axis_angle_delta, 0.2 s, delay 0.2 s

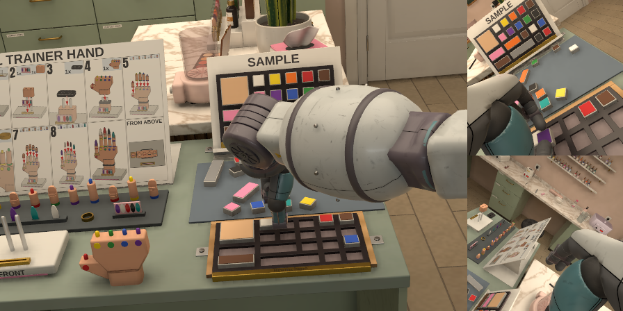R 646 -249 466, 0 0 -100, 100 0 0, 119, tips 21 -14 152, 30 130 154, 6 130 155. L 678 158 -1, 0 0 -100, 2 100 0, 8, tips 24 -37 134, 26 -76 136, 9 -55 83. Camera 718 1156 628, 2 -89 -45, -100 2 -10

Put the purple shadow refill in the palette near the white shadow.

right position: 0.0 -0.1 0.0
left position: -0.9 1.4 -1.5; rotation: 0.16 0.20 0.97 2.2; gripper: 0.0; thumb: 0.0 -0.3 -0.1; index: 0.0 0.3 -0.1; middle: 0.0 0.0 0.0
